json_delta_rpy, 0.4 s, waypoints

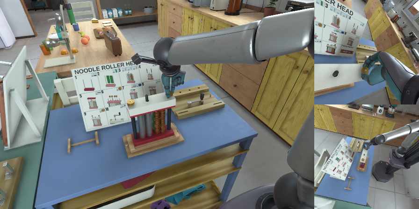R 532 127 241, -1 -1 -100, 84 -54 -1, 18, tips 16 31 124, 24 64 126, 5 63 125, -10 40 59, -21 40 53. Base. Camera -16 361 645, 75 -25 -61, -34 -94 -3

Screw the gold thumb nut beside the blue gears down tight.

{"arm": {"position": {"x": 0.2, "y": 0.0, "z": 0.6}, "rotation": {"roll": 0.0, "pitch": -0.7, "yaw": -40.5}, "grip": 0.03, "thumb": {"thumb_x": 1.5, "thumb_y": 25.8, "thumb_z": -10.5}, "index": {"index_x": -2.3, "index_y": -16.9, "index_z": -6.0}, "middle": {"middle_x": -0.2, "middle_y": -13.6, "middle_z": -6.5}, "ring": {"ring_x": 0.0, "ring_y": 1.0, "ring_z": -1.6}, "little": {"little_x": 0.0, "little_y": 0.9, "little_z": -1.7}}, "base": {"forward": 0.0, "left": 0.1, "turn_left": 0.0}}
